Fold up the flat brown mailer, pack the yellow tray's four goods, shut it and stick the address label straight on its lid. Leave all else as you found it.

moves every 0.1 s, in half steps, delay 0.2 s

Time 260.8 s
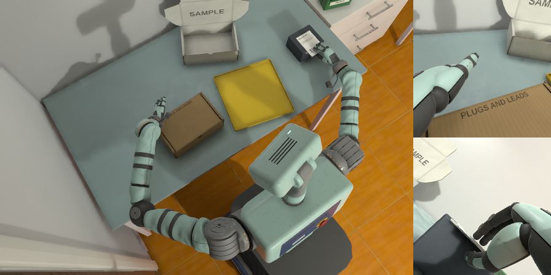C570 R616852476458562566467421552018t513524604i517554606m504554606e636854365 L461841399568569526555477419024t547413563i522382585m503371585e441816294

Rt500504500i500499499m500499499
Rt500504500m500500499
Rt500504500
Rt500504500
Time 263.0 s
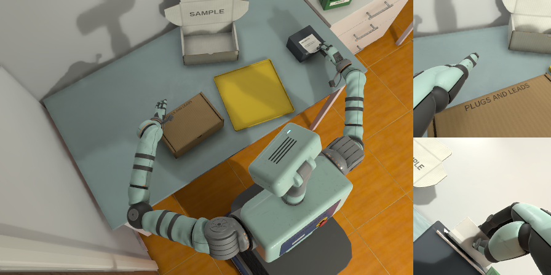C570 R618844473458561567467421552000t514542601i519548604m504549604e640853362 L461841395562575523555479419024t547413563i522382585m503371585e439814292

R517412456500498500500e551470484 L503498479496504512500
R485438450500486500500 L503498479498504511500
R451466446501476502500 L503498479497502509500
R428484447501470502500 L503498479495502510500
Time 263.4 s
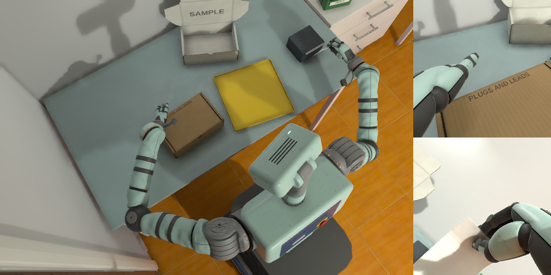C570 R623826464458562566467421552000t513542601i519548604m504549604e652847357 L462841390557580519554481418024t547413563i522382585m503371585e438812289

R414492448500468500500 L503498479495504510500
R408494450500466500500 L503498479497504509500
R406494451501466502500t503518490e486506511 L502498477497504509500
R406492451501466502500e482508516 L503498479496504512500
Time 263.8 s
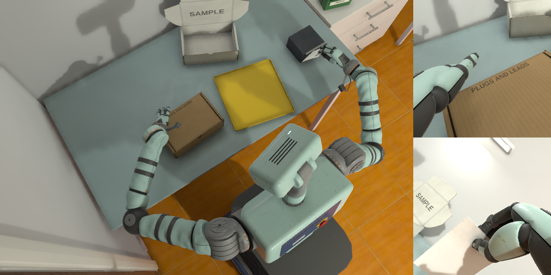C570 R609822452445562557457421544000t513542601i519548604m504549604e655846355 L462842386550585515554483417024t547413563i522382585m503371585e437810287

R406492451500468500500e483506521 L503498479496504512500
R406494454500468500500 L503498479497504509500
R406496454500466500500 L503498479497502509500
R406496454500466500500 L503500479495502510500
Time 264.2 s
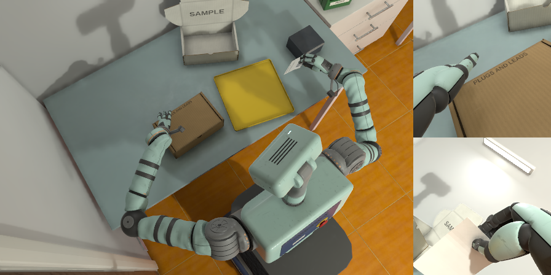C570 R588821441434562542448421533000t513542601i519548604m504549604e652847357 L463842382543589512553485416024t547413563i522382585m503371585e436808285

R406496454501468502500 L503498479496504512500
R406496454501468502500 L503498479496504512500
R404498455500468500500e455508541 L505498478497504509500
R404500455500468500500 L505498478497504509500
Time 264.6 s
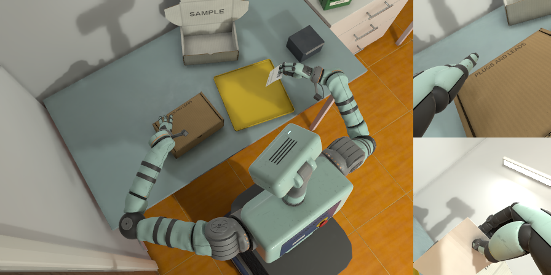C570 R567820431425562525441421519000t513542601i519548604m504549604e647847364 L463842377536593508552487416024t547413563i522382585m503371585e435806283

R404502455501468502500 L503498479495504510500
R406504454501468502500 L503498479495504510500
R406504454500470500500 L503498479496502512500
R406506454500470500500 L503498479498502511500
